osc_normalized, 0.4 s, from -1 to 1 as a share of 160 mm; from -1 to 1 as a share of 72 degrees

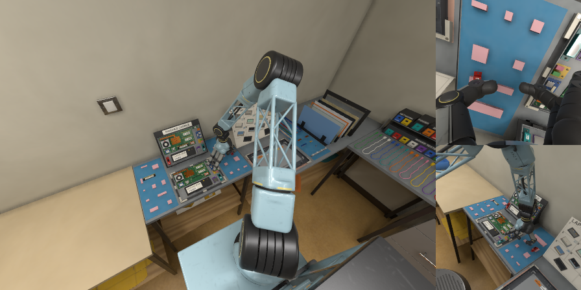R 652 -199 41, 1 -9 -100, -30 95 -9, 40, tips 0 -33 158, 30 125 157, 0 31 160, -30 125 157. Base. Camera 12 167 934, 62 -30 -72, -44 -90 0

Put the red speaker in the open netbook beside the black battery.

[0.090, -0.151, -0.003, -0.021, 0.042, 0.370, 0.47, 0.000, 0.000, 0.000, 0.000, 0.000, 0.000, 0.000, 0.000, 0.000, 0.000, 0.000, 0.000, 0.000, 0.000, 0.000]
